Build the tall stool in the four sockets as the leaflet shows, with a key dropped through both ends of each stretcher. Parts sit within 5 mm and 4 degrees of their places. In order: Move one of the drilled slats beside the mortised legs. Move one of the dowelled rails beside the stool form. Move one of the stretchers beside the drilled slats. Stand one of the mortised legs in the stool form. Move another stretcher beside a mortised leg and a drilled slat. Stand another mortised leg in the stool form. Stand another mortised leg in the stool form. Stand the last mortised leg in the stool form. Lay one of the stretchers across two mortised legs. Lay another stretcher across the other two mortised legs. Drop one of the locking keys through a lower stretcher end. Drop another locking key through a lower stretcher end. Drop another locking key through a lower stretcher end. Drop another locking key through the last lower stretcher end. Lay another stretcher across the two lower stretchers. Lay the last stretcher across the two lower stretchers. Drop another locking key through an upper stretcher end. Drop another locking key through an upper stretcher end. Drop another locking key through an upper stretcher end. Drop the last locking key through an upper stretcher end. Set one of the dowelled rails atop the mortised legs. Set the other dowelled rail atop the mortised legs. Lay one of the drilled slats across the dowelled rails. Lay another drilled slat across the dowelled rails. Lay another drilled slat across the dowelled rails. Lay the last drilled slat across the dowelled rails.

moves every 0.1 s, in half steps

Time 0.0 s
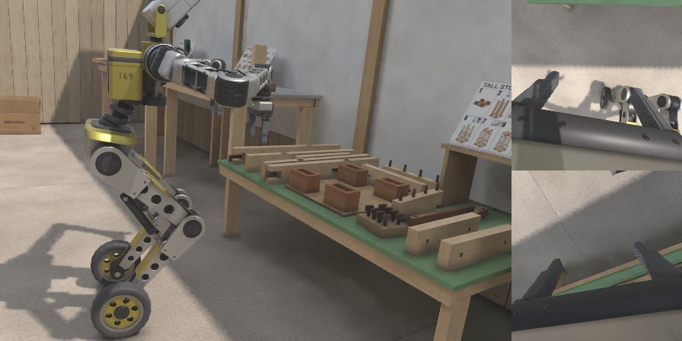C515 R513574623500600500465500594110e493528554 L462576770500600500535500406110e391525782

hold
R506498492502504500500
R516494482503512497500
R529488468505522495500
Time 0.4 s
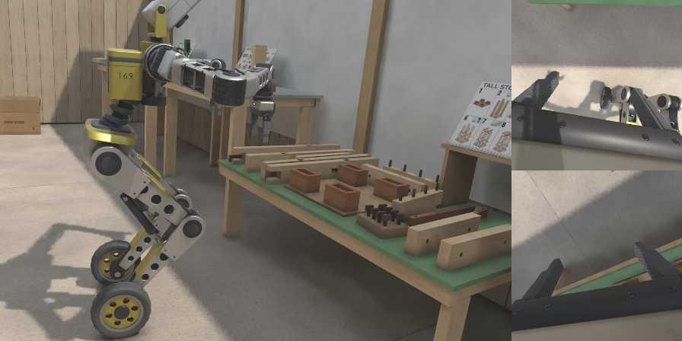C515 R515573620502600502471499596110e492528552 L462576770500600500535500406110e391525782

R539484457504530493500
R544482452506532490500
R545482450508534490480
R545482448508534492500
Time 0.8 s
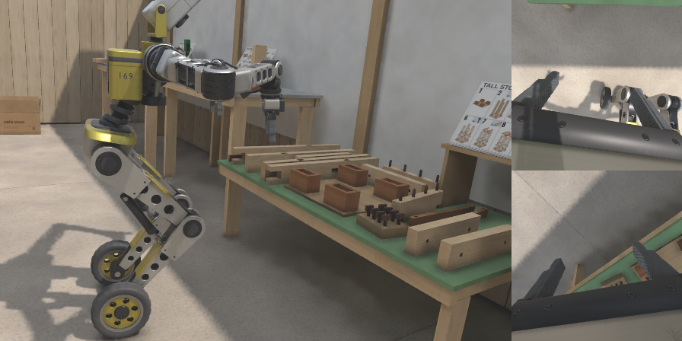C515 R524569611508600505491496600105e485524545 L462576770500600500535500406110e391525782

R545482448506534492500
R547482449506534490500
R547482449506534490500
R545482450506534490500
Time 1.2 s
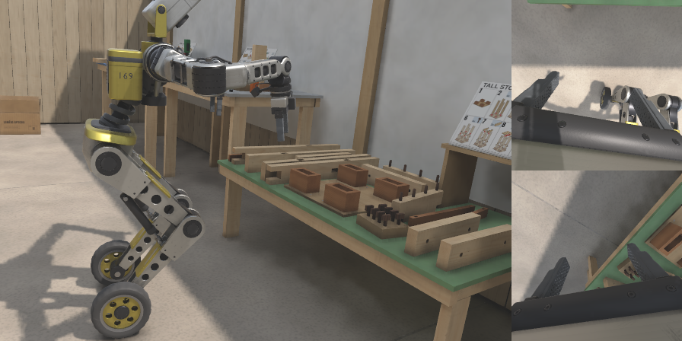C515 R535565599517598507520490598090e479521541 L462576770500600500535500406110e391525782

R545482450508534490500
R545480448508534492500
R547480447506534492500
R547482449506532490500
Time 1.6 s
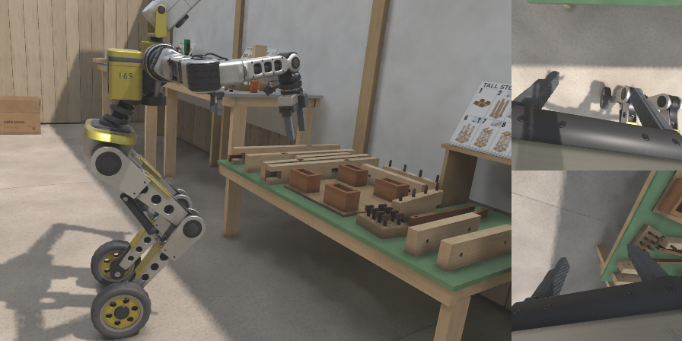C515 R545561587525597507543483589090e476519539 L462576770500600500535500406110e391525782

R545482450506532490500
R545482448506534490500
R547480447508534490500
R545480448508534490500
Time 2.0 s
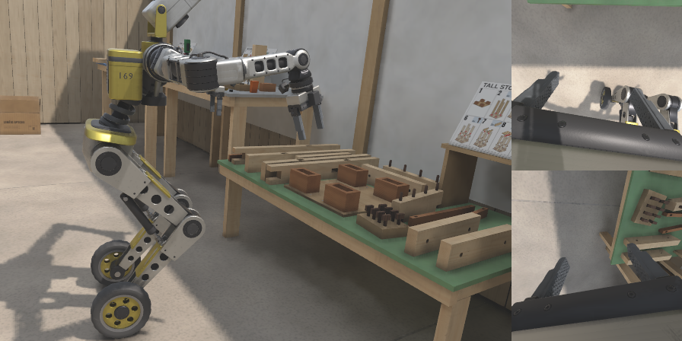C515 R555557576533594505562474574090e475518539 L462576770500600500535500406110e391525782

R545482448506534490500
R545482448506534492500
R545482448506534492500
R540484453506530492500
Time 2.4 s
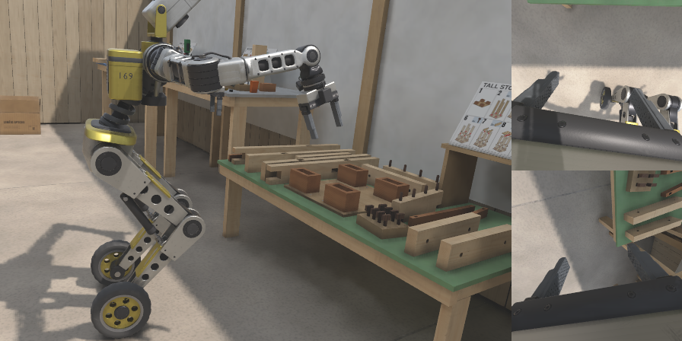C515 R564553565539592501577467555090e477519540 L462576770500600500535500406110e391525782

R532486463504524493500
R519490477503514495500
R508496490
R501500498500502498500
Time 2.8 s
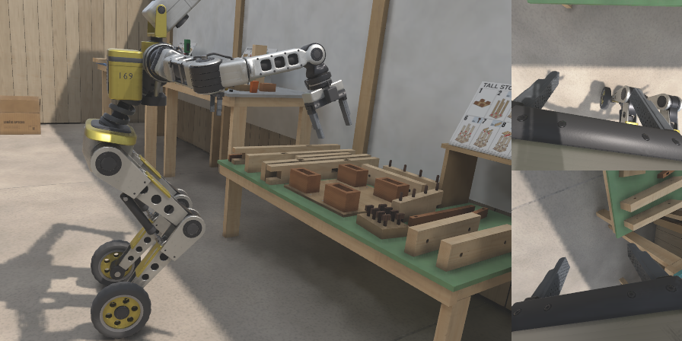C515 R568551560541591499580464548090e478519540 L462576770500600500535500406110e391525782

hold
hold
hold
B503500503
B512500511
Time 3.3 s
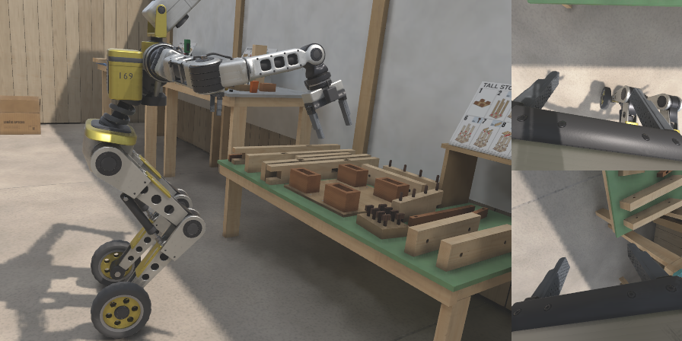C515 R568551561542591499580464547090e478519541 L462576771500600500535500406110e391525782

B525500522
R503502503 L500502502 B538501532
R503502503 B548502541
R503500503 B555503549
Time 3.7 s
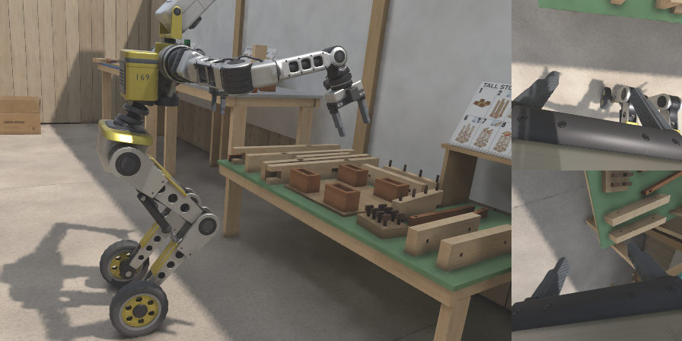C515 R589551582542591503576463554090e502519553 L465576781500600500543500410110e393525786

B560503554
R500500502500498500500 B564503556
B565503556
B562503555
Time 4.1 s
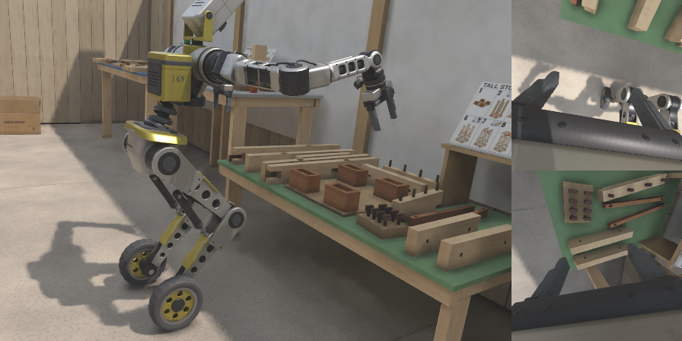C515 R623552624541591510565464567090e542519582 L467576800500600500558500418110e396525793

L498500500 B557503551
B551503545
B542502537
B531501528
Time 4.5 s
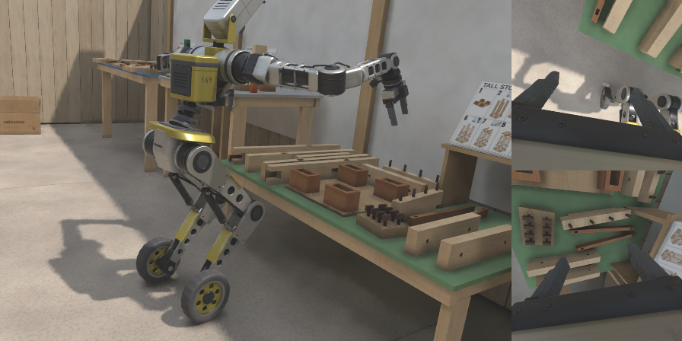C515 R644552660539591515556464574090e570519610 L467576815500600500568500426110e397525799

R499498496 L500498498 B519500517
R499498494 L502498500 B507500508
B500500509
B499500520
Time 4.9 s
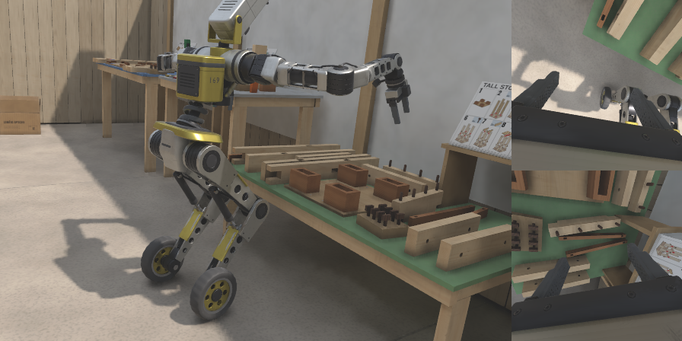C515 R649551673538591517552464577090e576519617 L465576819500600500571500430110e396525800

R501500504 L498502500 B500500535
B500500548
R499500504 L498500499 B500500559
B501500567
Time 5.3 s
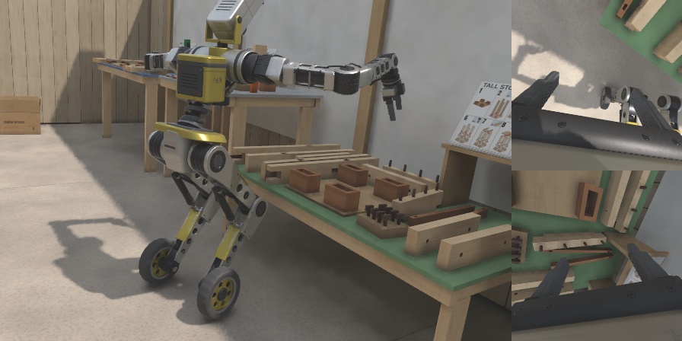C515 R650551698536591522541464583090e585519633 L447576818500600500580500440110e381525789

B501500572
B500500574
R500498500 L498500500 B500500574
B500500571
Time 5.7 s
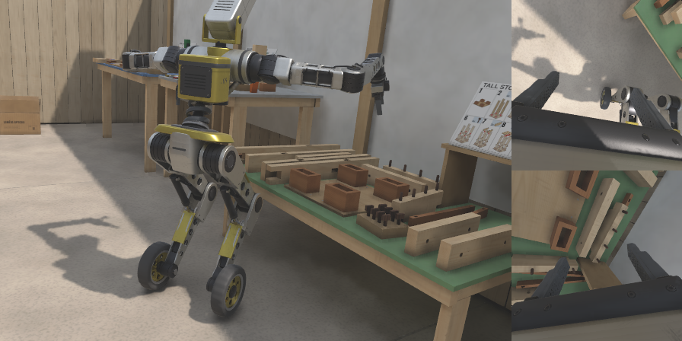C515 R643551739530591529522464591090e595519661 L420576811500600500591500459110e361525768

L500500500 B500500565
B500500556
L502500500 B500500545
R501500498 B500500533
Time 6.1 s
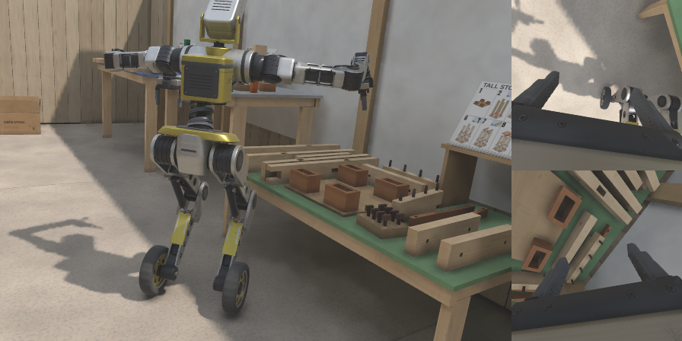C515 R633551766525591533508464593090e598519683 L401576802500600500597500474110e350525749

B500500519
R501500498 L502500501
R501502498
hold
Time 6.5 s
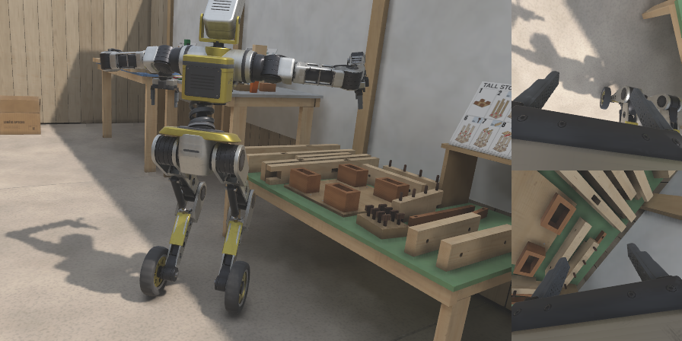C515 R630551774524591535503464593090e598519687 L396576799500600500598500478110e348525745

hold
hold
R500502500 L500502500
R500508500e500508500 L500508500e500508500
R500518500e500520500 L500518500e500520500
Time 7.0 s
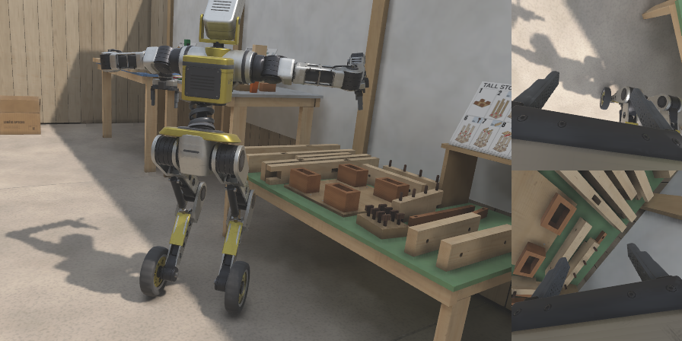C515 R630553773523591535503464593090e598520687 L396578799500600500598500479110e348526745

R500530500e500530500 L500530500e500530500
R500538500e500536500 L500538500e500536500
R500548500e500540498 L500548500e500542500
R500552500e500542498 L500552500e500544500
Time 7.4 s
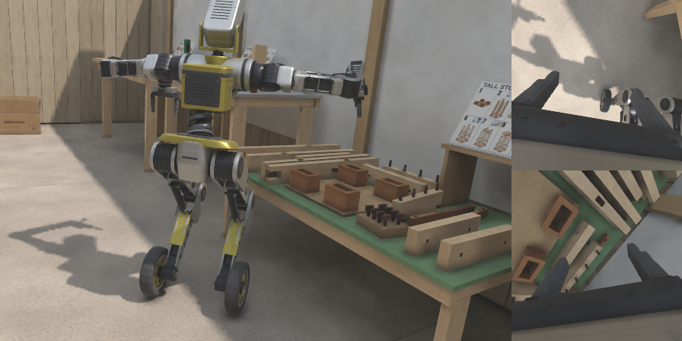C515 R630562773523591535503464593090e598527687 L396587799500600500598500479110e348533745

R500546500e500544500 L500548500e500544500
R500544500e500544500 L500544500e500544500
R500544500e500544500 L500542500e500544500
R500544500e500544500 L500542500e500542500
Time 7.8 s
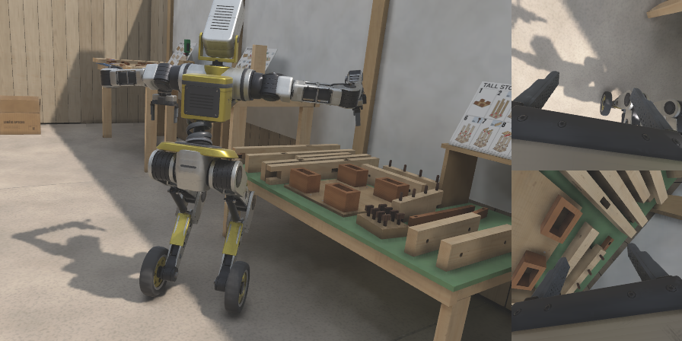C515 R630572774523591535503464593090e598537686 L396597799500600500598500479110e348543745

R500542500e500544500 L500544500e500542500
R500540500e500542500 L500542500e500542500
R500542500e500542500 L500540500e500542500
R500542500e500542500 L500542500e500542500
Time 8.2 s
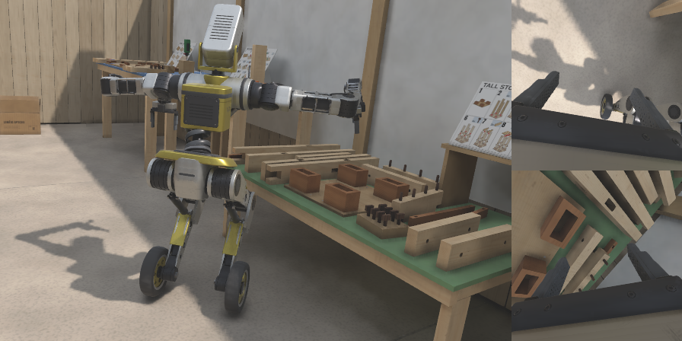C515 R630580774523591535503463593090e598546686 L396605799500600500598500479110e348552745

R500544500e500542500 L500544500e500542500
R500542500e500542500 L500542500e500542500
R500542500e500542500 L500540500e500542500
R500538500e500542500 L500540500e500542500
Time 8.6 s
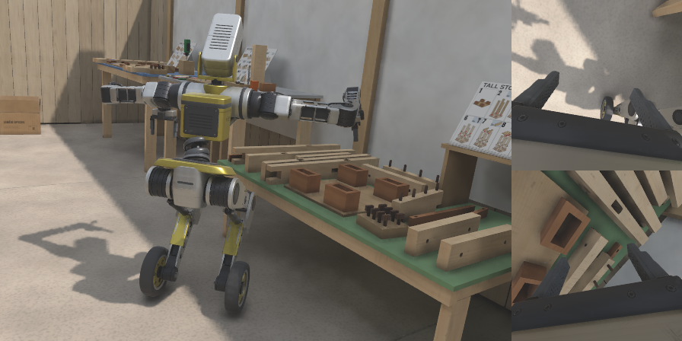C515 R630590774523591535503464593090e598555686 L396615799500600500598500479110e348561745

R500538500e500542500 L500540500e500542500
R500542500e500542500 L500542500e500542500
R500544500e500542500 L500542500e500542500
R500542500e500542500 L500540500e500542500
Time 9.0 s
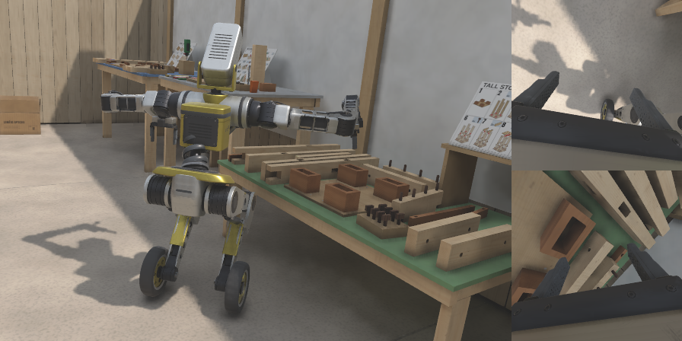C515 R630599774523591535503464593090e598564687 L396624799500600500598500479110e348570745

R500534500e500542502 L500534500e500540500
R500522500e500536502 L500524500e500534500
R500512500e500520502 L500512500e500520500
R500504500 L500504500
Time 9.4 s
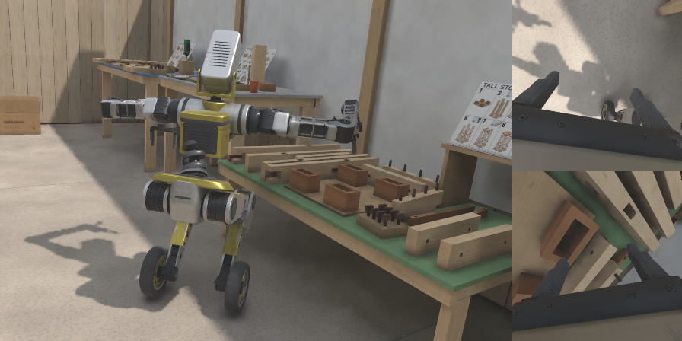C515 R630603773523591535503464593090e598571687 L396628799500600500598500479110e348577745

hold
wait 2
R512506491502508501500
R527512483503516503500
R541518473503524503500
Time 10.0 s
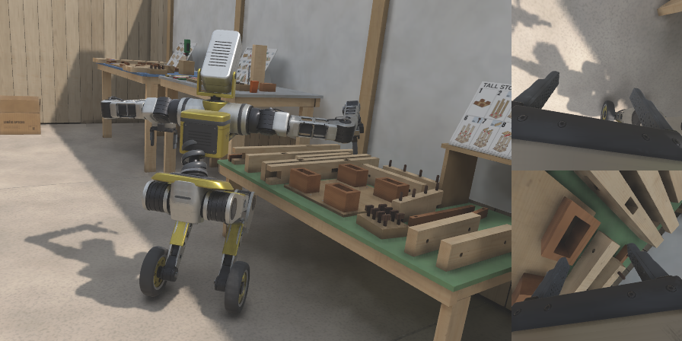C515 R632604772524591534509463592090e598571686 L396628799500600500598500479110e348577745

R549522467505528505500
R555524464507532504500
R555524464507532504500
R553524464507532504500
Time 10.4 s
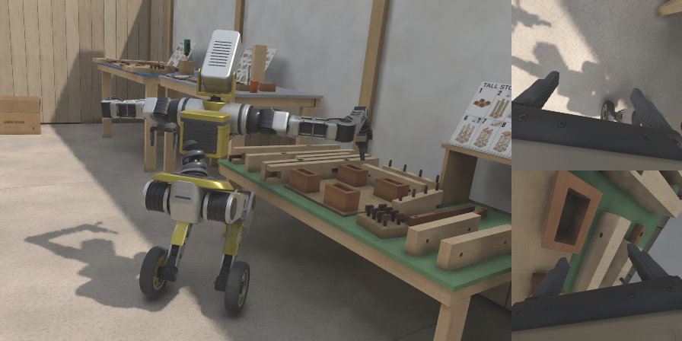C515 R643609764529590533530459586090e598570682 L396628799500600500598500479110e348577745

R555524464508532506500
R555524464508532506500
R553524464505532505500
R553522464505532505500
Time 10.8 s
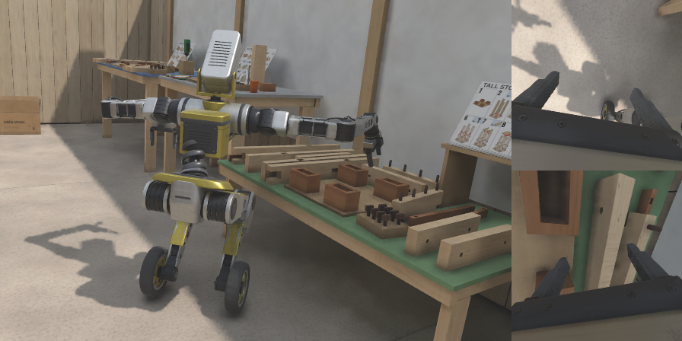C515 R655615757532590530552457574090e597569680 L396628799500600500598500479110e348577745

R553524464505532505500
R553524464505532505500
R551524466507532504500
R544518470507526502500
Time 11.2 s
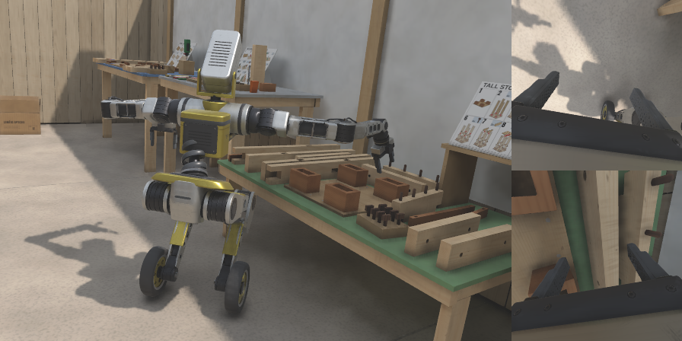C515 R667620749535590526570456557090e598571682 L396628799500600500598500479110e348577745

R532514478505518503500
R517508487502510501500
R505504495500504500500
R500500500
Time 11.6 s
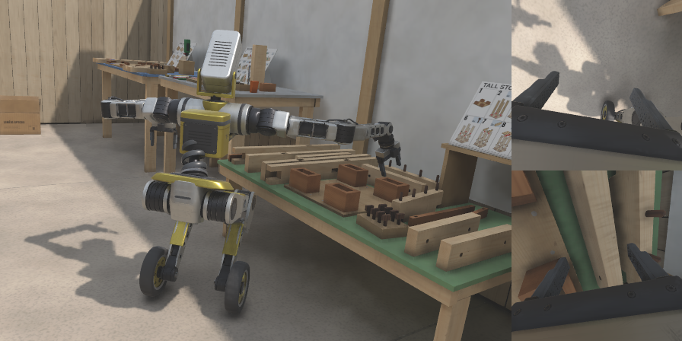C515 R671622746536590525575456550090e598572684 L396628799500600500598500479110e348577745

hold
R500500500
R504506501
R511516503
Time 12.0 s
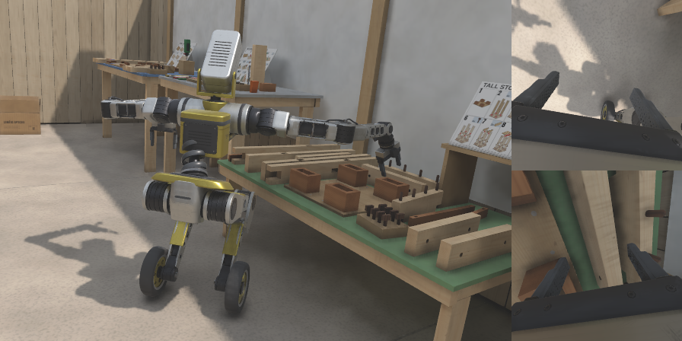C515 R671622746537590524575456550090e598572684 L396628799500600500598500479110e348577745

R515532511
R520544514
R520550514
R519546512
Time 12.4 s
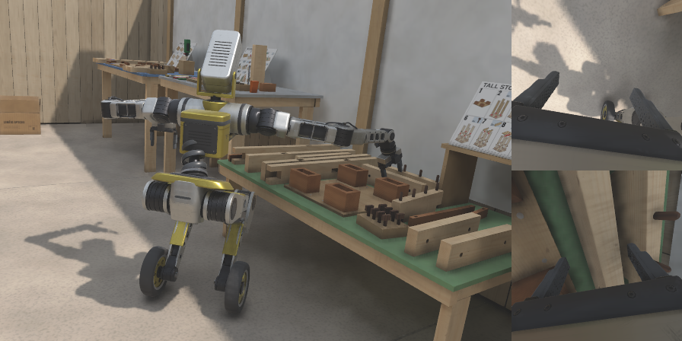C515 R675631748536590525575456550090e597577692 L396628799500600500598500479110e348577745

R515538511
R512528507
R510518506
R505512503
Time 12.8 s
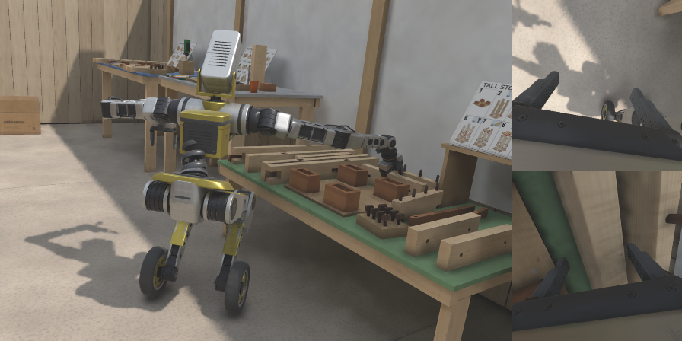C515 R678637750536590525575456550090e596580700 L396628799500600500598500479110e348577745

hold
R502502500
hold
hold
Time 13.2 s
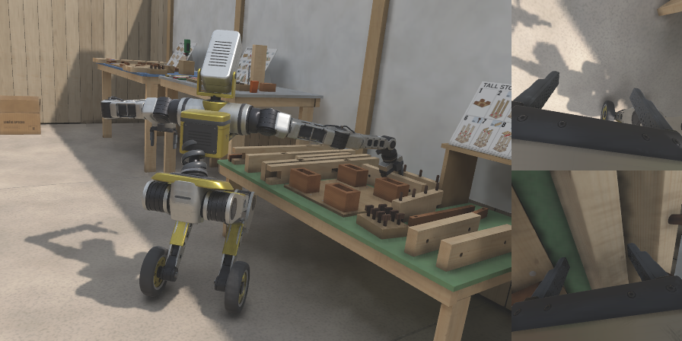C515 R678638750536590524575456550090e596581701 L396628799500600500598500479110e348577745

R496502499500500500488
R493502496500500500475
R494504493
R492508494500500500487
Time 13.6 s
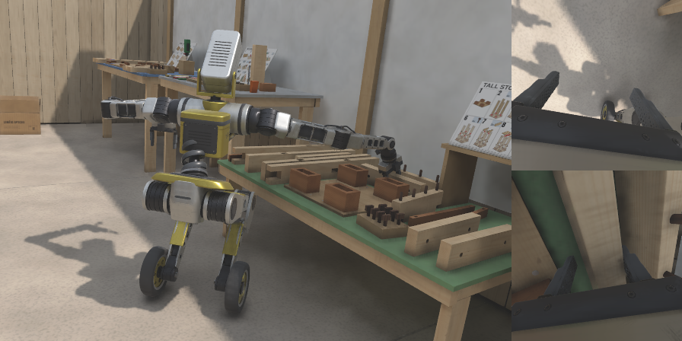C515 R677638750537590525575456550065e597581698 L396628799500600500598500479110e348577745

R490508494
R492506494500500500488
R493502496
R495502495
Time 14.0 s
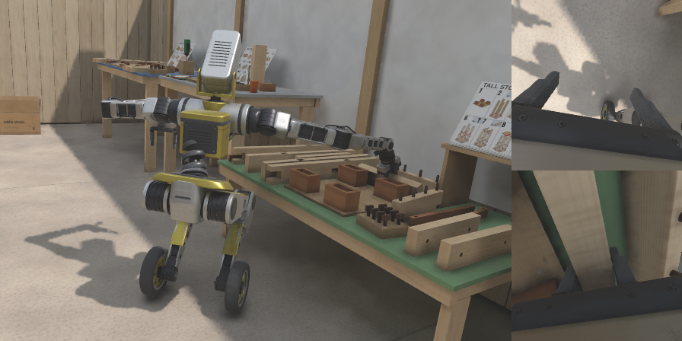C515 R676639748537590524575456550041e597580694 L396628799500600500598500479110e348577745

R495502497
hold
R500502500
R502502500500500500460
